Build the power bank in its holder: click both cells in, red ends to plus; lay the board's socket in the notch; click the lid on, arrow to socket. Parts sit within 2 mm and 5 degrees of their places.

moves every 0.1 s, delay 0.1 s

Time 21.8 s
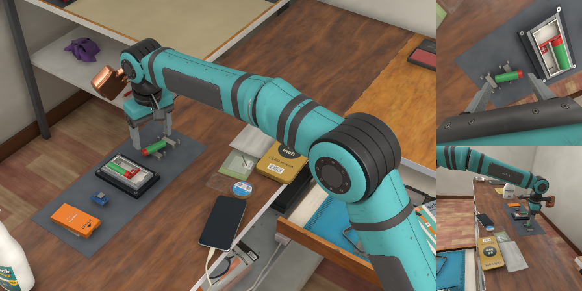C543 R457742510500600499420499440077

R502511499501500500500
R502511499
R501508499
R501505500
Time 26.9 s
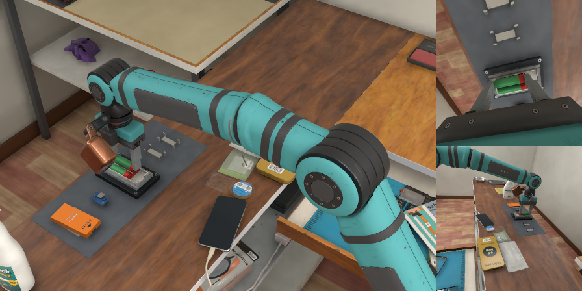C543 R442744492500600499581499441064

R502511499
R501512499
R501511499
R501512499
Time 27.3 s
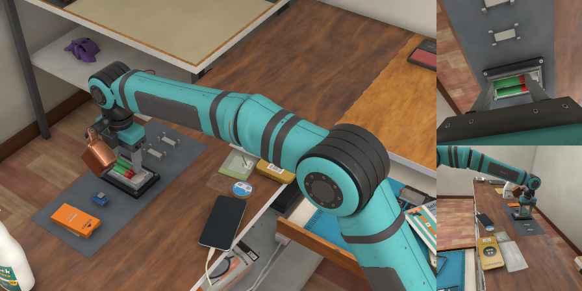C543 R442745492500600500581500441064

R501511499
R501505499
R501500499
R501499499
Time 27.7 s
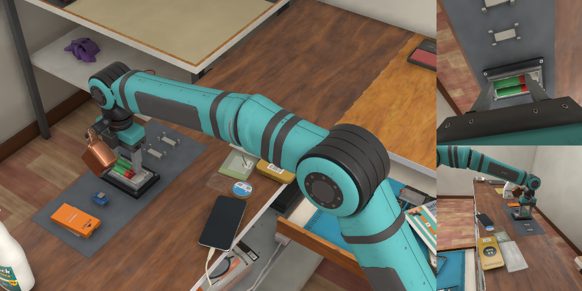C543 R442746492500600500581500441063

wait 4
R501499499500500500514
hold
hold
hold
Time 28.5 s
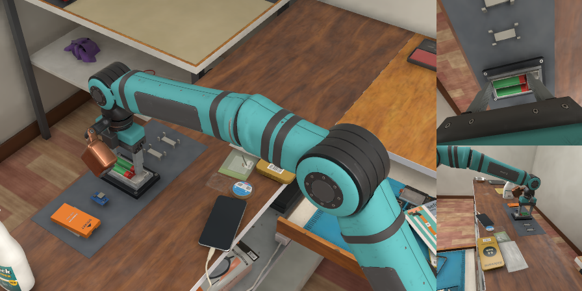C543 R442746492500600500581500441077

R502495500
R502488500
R495483488
R483482468
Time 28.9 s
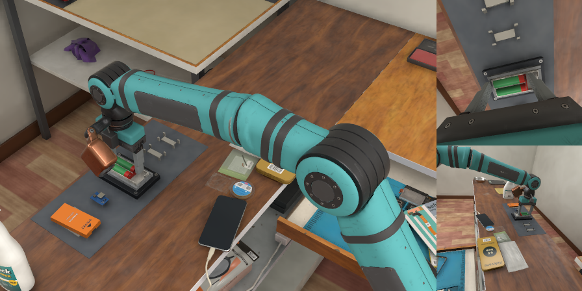C543 R443745492500600500581500441077

R472487449
R468494441
R472502449500500500460
R481507464500500500460
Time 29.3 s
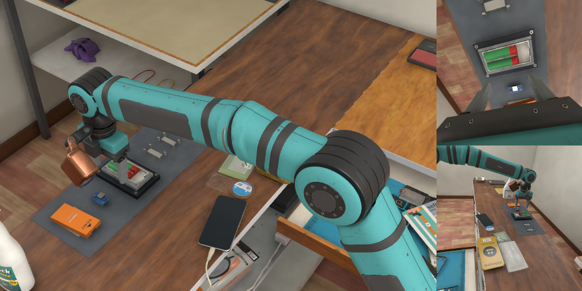C543 R434740476500600500581500441077

R491508481500500500460
R498504492500500501467
hold
hold
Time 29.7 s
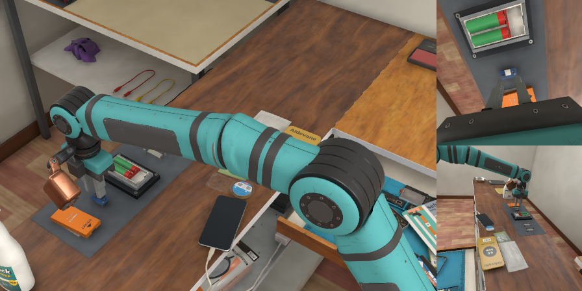C543 R428743467500600500581500441019

R501498500
hold
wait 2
R502503501
R503509503
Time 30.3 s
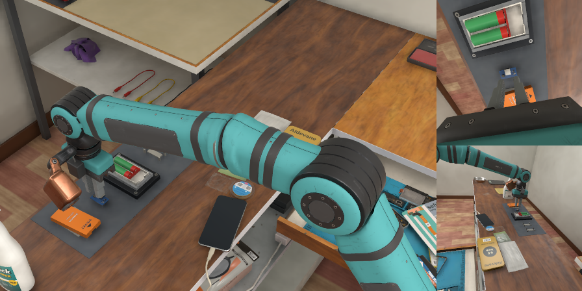C543 R428743467500600500581500441019

R504512504
R503510503
R502507502499499500500
R501505500
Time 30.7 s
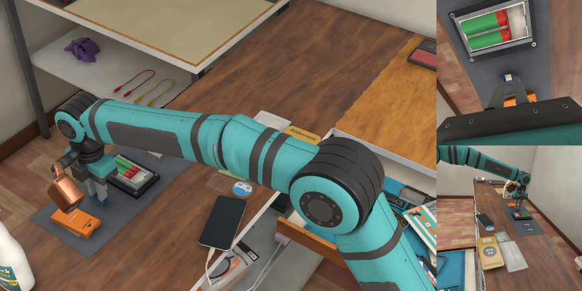C543 R429747468500600500581500441019

R501503500
hold
hold
R501499500501500500481
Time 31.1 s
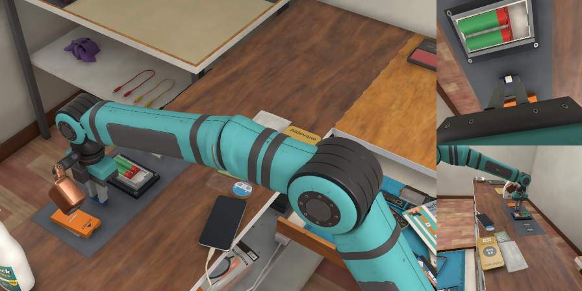C543 R429749468500600499581500442019

hold
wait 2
R502499499
hold
hold
